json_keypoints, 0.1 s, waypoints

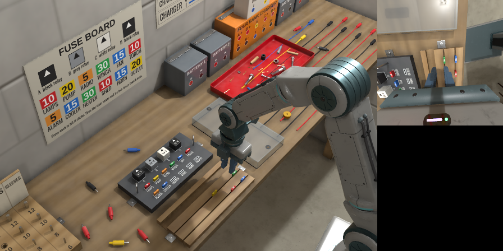R 491 -104 62, 1 0 -100, -99 14 -1, 18. Base. Camera 123 705 1150, 37 -59 -72, -84 -54 1
{"arm": {"points": [490.0, -104.1, 182.0, 509.9, -106.3, 62.1, 472.3, -100.8, 61.8]}, "base": [0.0, 0.0, 0.000]}

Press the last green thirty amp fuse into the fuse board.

{"arm": {"points": [473.5, -119.3, 171.9, 493.6, -121.5, 52.2, 456.0, -116.1, 51.8]}, "base": [0.5, 0.0, 0.000]}
